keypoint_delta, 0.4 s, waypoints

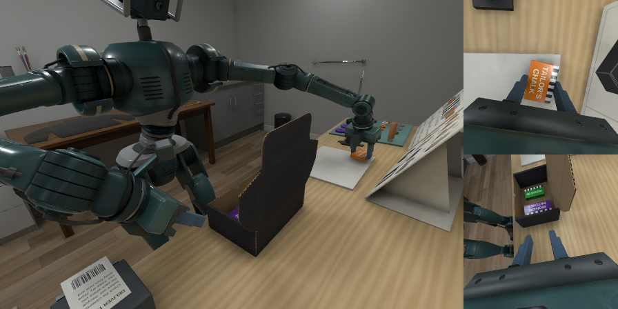R -91 267 327, 47 70 53, 75 1 -67, 34. L 498 388 809, 22 96 16, 58 0 -82, 51. Base. Camera 1224, -2 41 91, 100 5 0

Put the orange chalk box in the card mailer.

R499500500501499501501499501 L449445482487501493522501486 B500500500
